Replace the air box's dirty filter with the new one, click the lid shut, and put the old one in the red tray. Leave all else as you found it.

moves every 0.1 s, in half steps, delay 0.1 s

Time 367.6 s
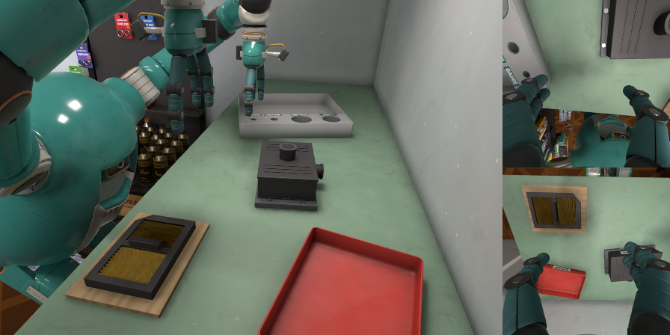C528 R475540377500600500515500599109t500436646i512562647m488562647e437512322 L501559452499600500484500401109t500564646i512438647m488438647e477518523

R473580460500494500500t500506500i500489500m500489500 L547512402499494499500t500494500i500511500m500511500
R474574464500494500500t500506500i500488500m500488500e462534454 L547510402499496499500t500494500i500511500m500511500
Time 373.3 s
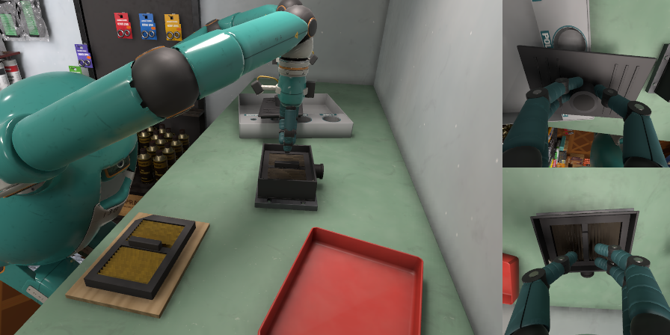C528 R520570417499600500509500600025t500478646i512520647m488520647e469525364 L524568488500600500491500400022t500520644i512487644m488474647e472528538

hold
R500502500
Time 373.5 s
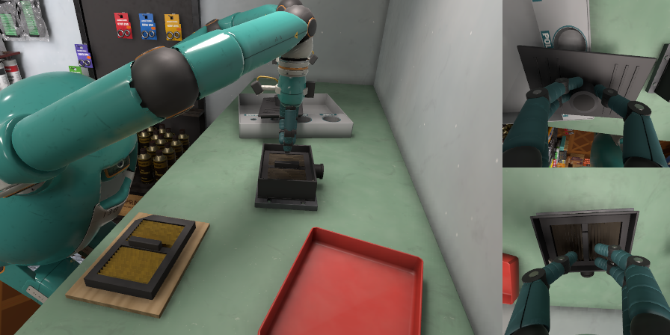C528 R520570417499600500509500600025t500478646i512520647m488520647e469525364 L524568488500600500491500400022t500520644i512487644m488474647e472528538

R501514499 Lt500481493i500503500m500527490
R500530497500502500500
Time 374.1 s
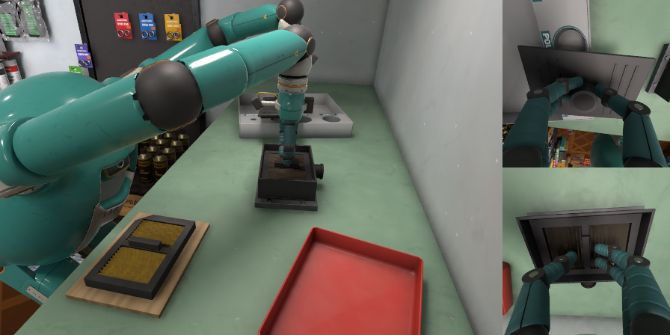C528 R520579416500600500509500600025t500478646i512520647m488520647e470528361 L524568488500600500491500400022t500520645i512487645m488474647e472528538

R499512501 Lt500484494
R500504500 Li500500499m500525491
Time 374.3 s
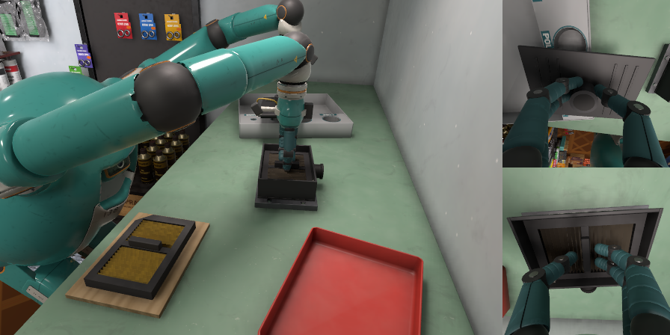C528 R520581416500600500510500600025t500478646i512520647m488520647e470529360 L524568488500600500491500400022t500520645i512487645m488474647e472528538

Lt500485494i500499500
hold
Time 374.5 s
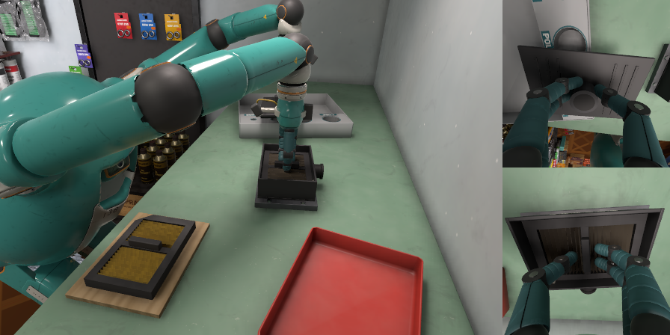C528 R520581416500600500510500600025t500478646i512520647m488520647e470529360 L524568488500600500491500400023t500520645i512487644m488474647e472528538

Rt500505500i500496500m500496500 Li500500501
R499502499t500506500i500495500m500495500
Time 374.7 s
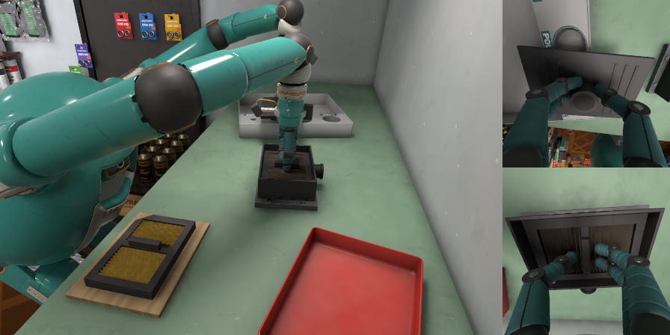C528 R520581416500600500510499600025t500478646i512520647m488520647e470529360 L524568488500600500491500400023t500520645i512486645m488474647e472528538

R500504500t500506500i500495500m500495500
R500504500t500506500i500495500m500495500
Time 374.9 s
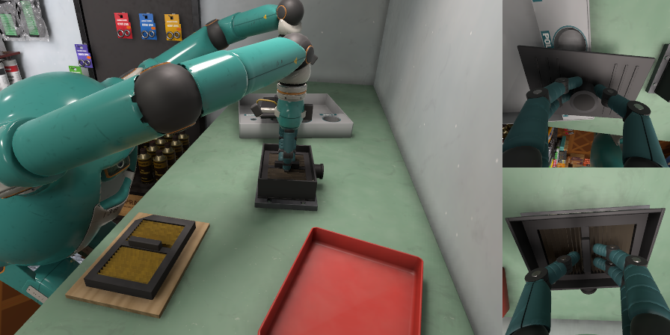C528 R520581416500600500510500600017t500482646i512517647m488517647e470529360 L524568488500600500491500400023t500520645i512486645m488474647e472528538

Rt500506500i500495500m500495500
Rt500506500i500495500m500495500
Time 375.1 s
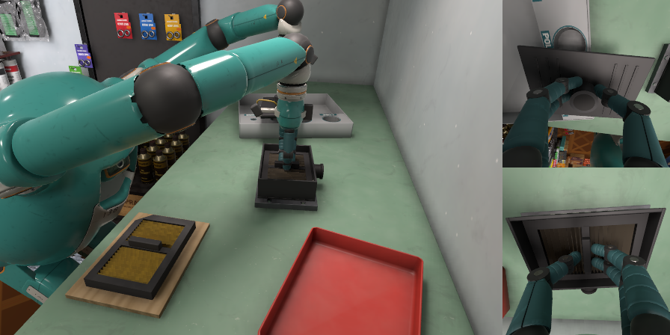C528 R520581416500600500510500600013t500485646i512515647m488515647e470529360 L524568488500600500491500400023t500520645i512486645m488474647e472528538

Rt500506500i500499500m500499500
Rt500505497i500496498m500496498
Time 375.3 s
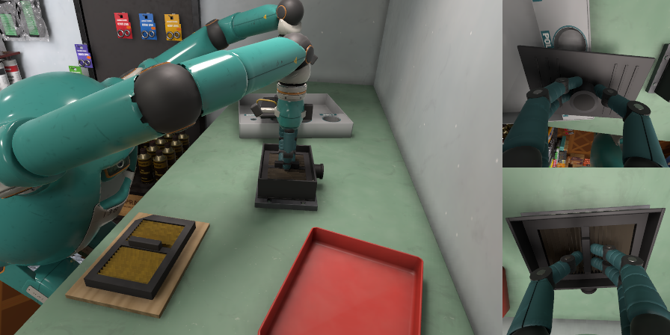C528 R520581416500600500510500600009t500487647i512514647m488514647e470529360 L524568488500600500491500400023t500520645i512486645m488474647e472528538

Rt500514493i500488495m500488495
Rt500522488i500481492m500481492
Rt500523487i500480491m500480491
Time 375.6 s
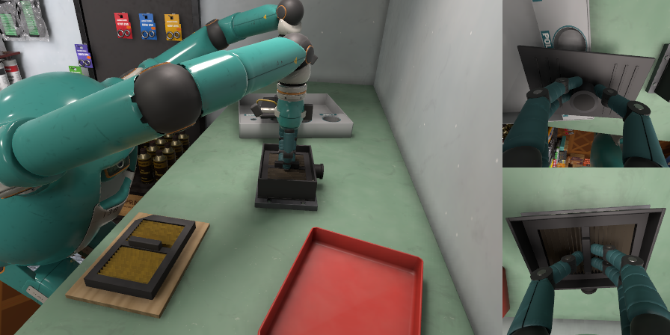C528 R520581416500600500510500600008t500488646i512513647m488514647e470529360 L524568488500600500491500400023t500520645i512486645m488474647e472528538

R500498500t500523487
R500490500
R500468500
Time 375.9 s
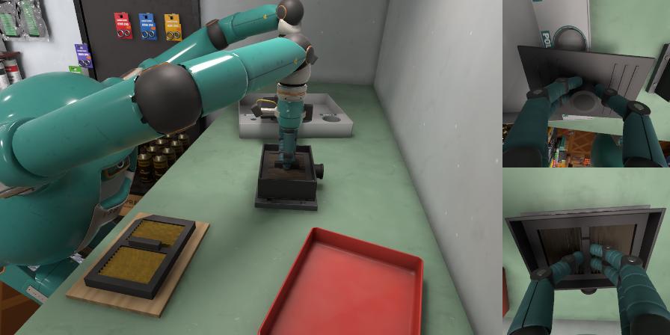C528 R520582416500600500510500600006t500489645i512512646m488512646e470529360 L524568488500600500491500400023t500520645i512486645m488474647e472528538

R497446500 Lt500486495i500499500m500525490
R487430498
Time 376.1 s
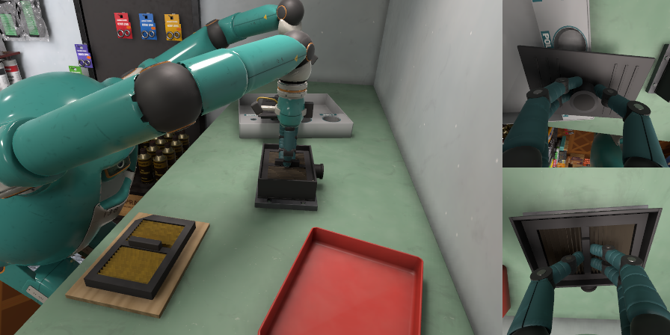C528 R520579416500600500509500600006t500489645i512512646m488512646e470528361 L524568488500600500491500400023t500520645i512486645m488474647e472528538

R469428495
R438454488e473464463
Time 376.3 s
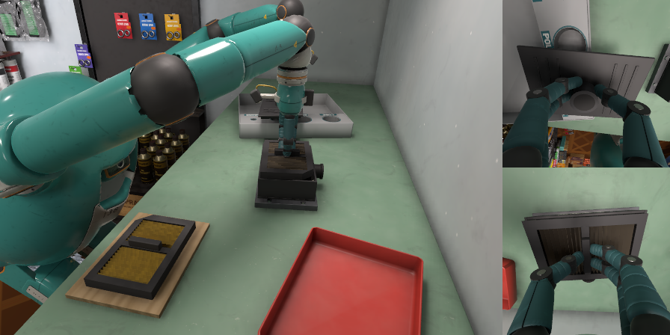C528 R519572416500600501509499600006t500489645i512512646m488512646e469525361 L524568488500600500491500400023t500520645i512486645m488474647e472528538

R408488480e466468434
R391508476
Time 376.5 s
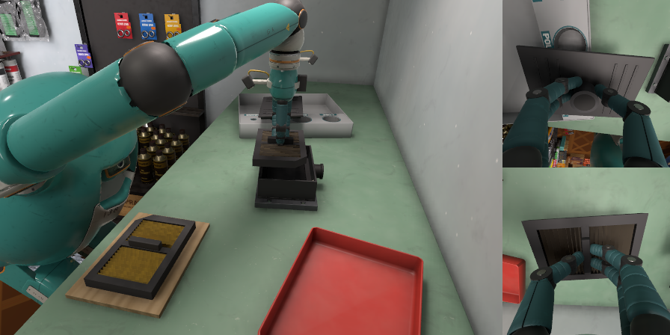C528 R513566415501600501509499600006t500489645i512512646m488512646e466521358 L524568488500600500491500400023t500520645i512486645m488475647e472528538

R389512478499500501500
R395520478 Lt500484494
